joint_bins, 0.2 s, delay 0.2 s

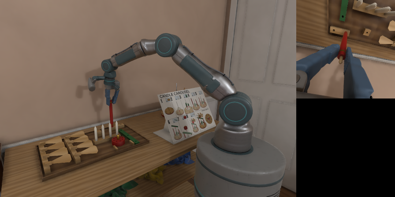R joints -31 44 67 -7 58 33, 668 349 197, 22 1 -98, -2 100 0, 18. Torso joints 154. Base. Camera -388 686 507, 83 -49 -25, -51 -86 0

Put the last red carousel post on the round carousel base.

136 118 140 130 125 119 1 128 128 128 128
